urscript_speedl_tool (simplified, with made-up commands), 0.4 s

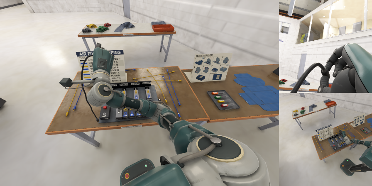R -191 224 413, -37 34 86, 28 -85 45, 2, tips 18 35 107, 19 60 108, 6 43 68, -9 40 61, -19 36 57. Base. Head -23 50. Camera 1561, 0 77 63, 100 0 0

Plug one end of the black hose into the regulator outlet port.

speedl(in_tool([0.001, -0.001, 0.000, 0.00, 0.00, 0.00]), a=5)
rq_move(255)
set_thumb([0.000, 0.000, 0.000])
set_index([0.000, 0.000, 0.000])
set_middle([0.000, 0.000, 0.000])
set_ring([0.000, 0.000, 0.000])
set_little([0.000, 0.000, 0.000])
set_base([-0.002, -0.007, -0.001])
set_head([0.00, 0.00])
